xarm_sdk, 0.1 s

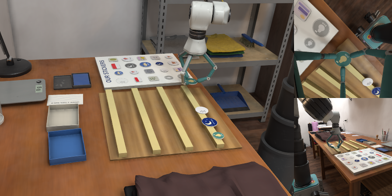R 316 -224 31, 0 0 -100, -22 98 0, 44, tips 0 -27 166, 26 15 167, -25 14 167. Base. Camera 820 834 636, -26 -83 -50, -96 27 6
arm.set_servo_cartesian([316.4, -224.2, 31.0, -180.0, 0.1, -167.4])
arm.set_gripper_position(212)
arm.move_thumb(0.0, -27.0, 165.7)
arm.move_index(25.6, 14.6, 167.0)
arm.move_middle(-24.6, 13.7, 166.6)
base.move(0.0, 0.0, 0.0)

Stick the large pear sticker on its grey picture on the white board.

arm.set_servo_cartesian([308.0, -273.6, 31.0, -180.1, 0.1, -167.1])
arm.set_gripper_position(140)
arm.move_thumb(0.0, -18.6, 162.3)
arm.move_index(11.6, 6.6, 160.0)
arm.move_middle(-12.5, 6.8, 160.6)
base.move(-0.1, 0.0, 0.0)
